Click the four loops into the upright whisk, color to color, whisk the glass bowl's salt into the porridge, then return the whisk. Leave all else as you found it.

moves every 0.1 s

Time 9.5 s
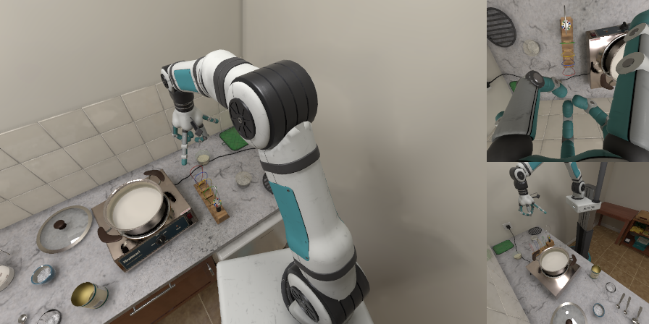C552 R450647390500600500409500541014t500485632i613463629m509512633r491512632l387463629e507548312

R500530498502509498500
R499538498502511498500i501500499l499500499
R500544498502513498500
R500547498502514498500
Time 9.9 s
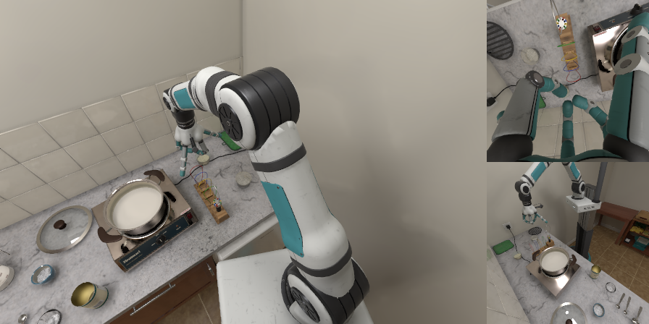C552 R450664389504600502418502557014t500485632i611464631m509512633r491512632l389464631e503553315

R500548498502514498500
R500548497502514497500i502499498l498499498
R500547497503514497500
R500547498503514498500
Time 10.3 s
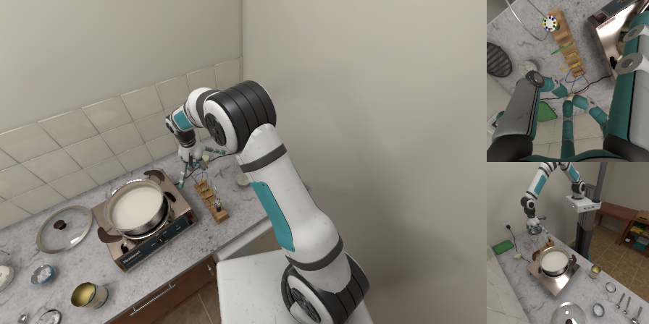C552 R449686389509600504432503573014t500485632i613463629m509512633r491512632l387463629e496562321

R500545498502513498500
R500542498502512498500
R501534499502508499500
R502525499501504500500
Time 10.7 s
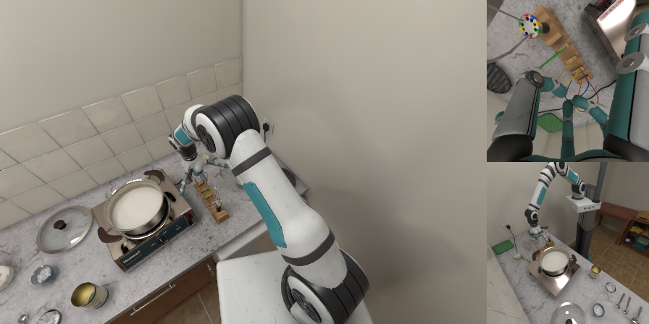C552 R449703388512599505444503582014t500485632i613463629m509512633r491512632l387463629e490572326

R503513499
R502504499
hold
hold
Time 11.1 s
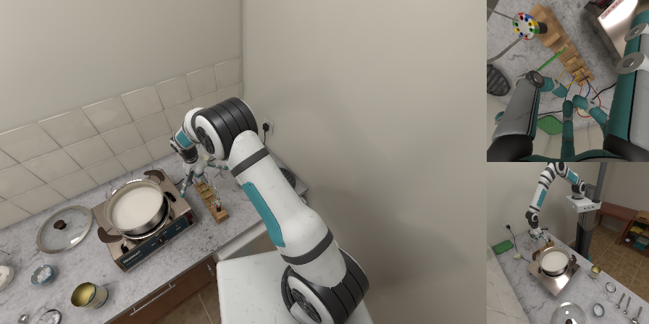C552 R449706388512599505444503583014t500485632i613463629m509512633r491512632l387463629e489574328

R503504498501500500500
R504510498
R504512498
R503511499
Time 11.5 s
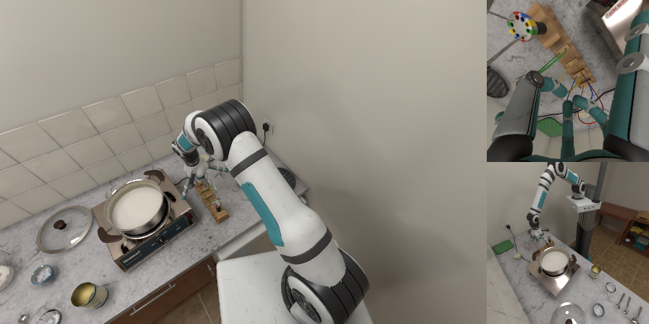C552 R450710388512599505444502583014t500485632i613463629m509512633r491512632l387463629e489576328

R503509499
R503508499
R502504499
hold
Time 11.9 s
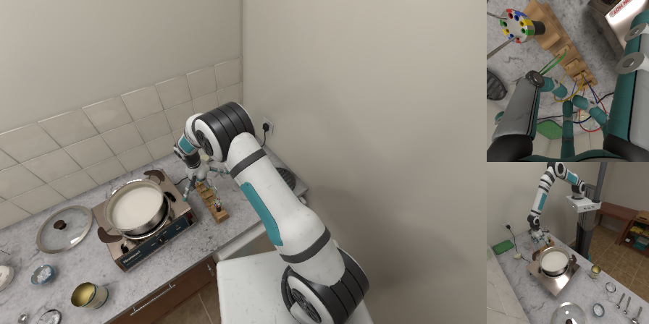C552 R451714388512599506444502583014t500485632i613463629m509512633r491512632l387463629e488578329

hold
Rt500503500m498497500r502497500
Rt500505500m497496500r503496500
Rm497496500
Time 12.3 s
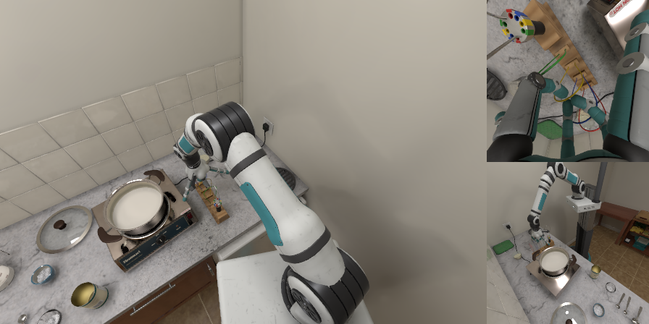C552 R450713388512599506444502583008t500488632i613463629m507510633r493510633l387463629e488578329

Rt500505500m497496500r503496500
Rt500505501m496496500r503496500
Rt500505500m496495500r504496500
Rt500500499m498499499r502499499
Rt500501498i498501501m498499497r502499497l502501501
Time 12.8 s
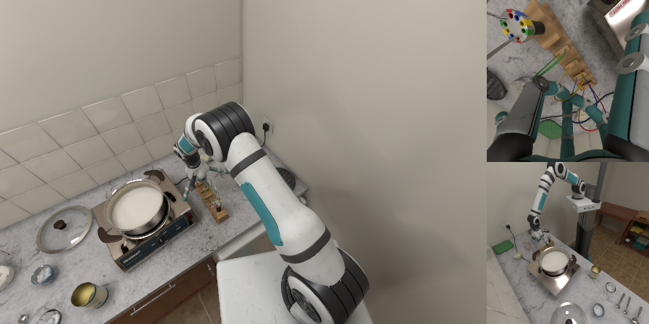C552 R450713388512599506444502583002t500492634i613463629m506507635r493507635l387463629e488578329

Ri498501502r502499497l502501502
Rt500501499i498501502l502501502
hold
hold
R501492499i500500499l500500499
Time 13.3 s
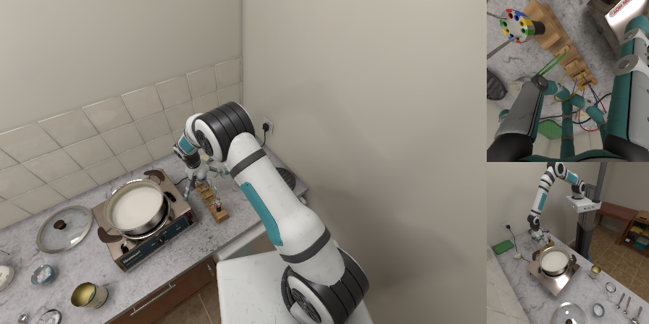C552 R450713388512599506444502583003t500491633i609465632m507507633r493507633l391465632e488578329

R501484499
R501475499500501500500
R502469499500502500500
R501458499500503500500
